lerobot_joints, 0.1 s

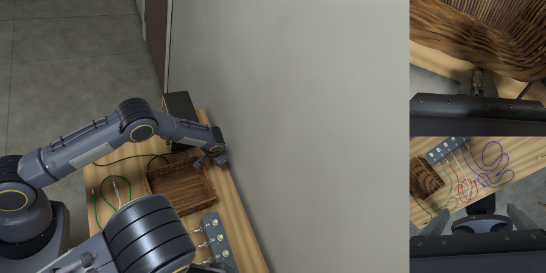R joints -40 37 3 42 -18 114 37, 446 2 1285, 0 0 -100, 0 -100 0, 110. L joints 24 61 -14 56 -15 39 28, 596 530 796, 18 20 -96, -75 66 0, 18. Torso joints 534. Base. Camera 463 -68 1791, 7 58 -81, 98 9 15
{"right_j1.pos": -40.0, "right_j2.pos": 37.0, "right_j3.pos": 3.0, "right_j4.pos": 42.3, "right_j5.pos": -18.0, "right_j6.pos": 113.7, "right_j7.pos": 37.2, "right_grip.pos": 100, "left_j1.pos": 24.0, "left_j2.pos": 61.1, "left_j3.pos": -14.4, "left_j4.pos": 56.0, "left_j5.pos": -15.0, "left_j6.pos": 39.3, "left_j7.pos": 28.0, "left_grip.pos": 17, "t1.pos": 534.2, "forward.pos": 0.0, "left.pos": 0.0, "turn_left.pos": 0.0}

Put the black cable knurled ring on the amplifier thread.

{"right_j1.pos": -39.9, "right_j2.pos": 36.9, "right_j3.pos": 3.0, "right_j4.pos": 42.4, "right_j5.pos": -18.0, "right_j6.pos": 113.7, "right_j7.pos": 37.2, "right_grip.pos": 100, "left_j1.pos": 23.1, "left_j2.pos": 59.5, "left_j3.pos": -15.0, "left_j4.pos": 57.7, "left_j5.pos": -15.2, "left_j6.pos": 39.0, "left_j7.pos": 28.5, "left_grip.pos": 8, "t1.pos": 534.2, "forward.pos": 0.0, "left.pos": 0.0, "turn_left.pos": 0.0}
